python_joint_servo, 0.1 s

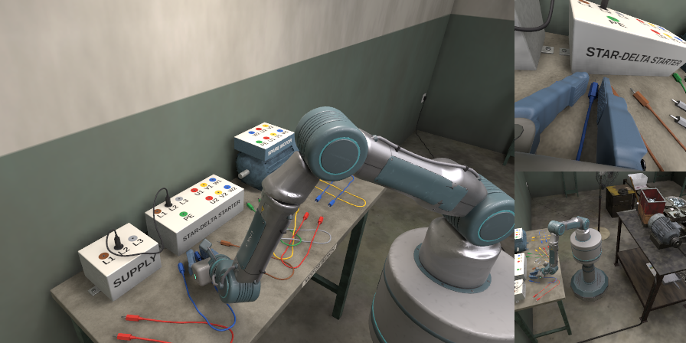R joints -65 59 102 -102 62 -21, 479 465 21, 92 -6 -39, -6 -100 1, 20. Torso joints 179. Base. Camera -196 765 731, 70 -50 -52, -56 -83 4
arm.servo_j([-1.139, 1.025, 1.788, -1.782, 1.074, -0.363])
arm.gripper.move(0.020)
torso.move(0.179)
base.move(0.000, 0.000, 0.000)

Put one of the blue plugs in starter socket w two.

arm.servo_j([-1.141, 1.033, 1.784, -1.783, 1.074, -0.359])
